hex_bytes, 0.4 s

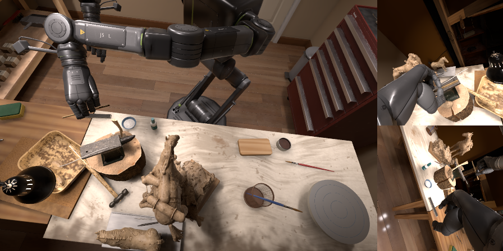R -346 574 635, -29 95 -14, 44 0 -90, 21, tips 15 22 124, 15 73 125, 7 43 74, -10 40 66, -22 39 60. L -285 482 284, -9 97 -24, -38 19 91, 0, tips 17 -37 106, 19 -52 108, 7 -44 67, -10 -42 59, -22 -41 54. Camera 785, 5 88 47, 100 -6 0

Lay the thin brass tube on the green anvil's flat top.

800800800800800800C7A8008008008008008008008008008008008008008008008495F6A0482F7F079DFFF8057F280080D8038028017FF7ED8017F57F17FF7FD7F1
